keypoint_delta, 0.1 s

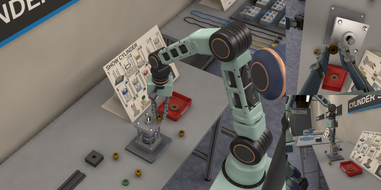R 60 1102 1093, 1 100 0, -99 1 11, 24. Camera 1289, -1 67 74, 100 1 0

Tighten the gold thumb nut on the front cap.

R500500500489500494511500506
